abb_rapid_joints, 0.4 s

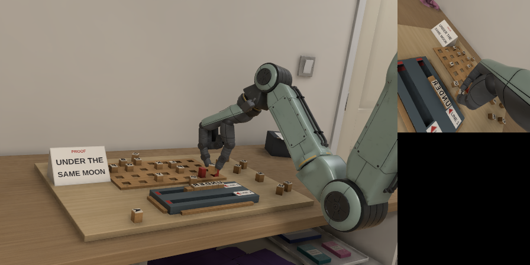R joints 6 10 122 15 -98 -19, 570 18 90, -1 -1 -100, 94 33 -1, 4, tips 20 39 148, 21 71 150, 8 53 79, -14 50 71. Torso joints 661. Camera -211 729 398, 75 -62 -22, -61 -78 12
MoveAbsJ [5.9,9.7,122.4,14.6,-98.2,-18.8], vmax, fine, tool0;
g_MoveTo 4.2;
Set_thumb [19.5,38.7,148.3];
Set_index [21.3,70.8,150.3];
Set_middle [8.2,53.1,79.3];
Set_ring [-13.6,49.7,71.0];
Set_torso [660.6];

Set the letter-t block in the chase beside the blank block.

MoveAbsJ [-13.1,6.6,125.9,-8.1,-96.6,10.0], vmax, fine, tool0;
g_MoveTo 0.0;
Set_thumb [20.4,48.1,146.2];
Set_index [22.4,61.7,147.6];
Set_middle [8.3,54.2,75.6];
Set_ring [-13.7,51.4,67.1];
